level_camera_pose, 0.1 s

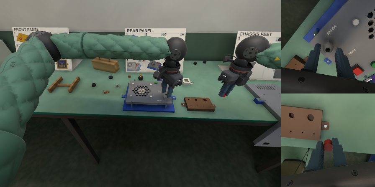R 391 369 416, 0 100 0, 96 0 29, 18. L 125 378 434, 0 100 0, -46 0 89, 30. Base. Head 3 41. Camera 468, 0 66 75, 100 0 0
R598592354500600500596500529018 L531595358500600500454500589030 B500500500 E500500

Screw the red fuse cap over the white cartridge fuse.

R585592358500600500591500541000 L527592360500600499452500588030 E501500
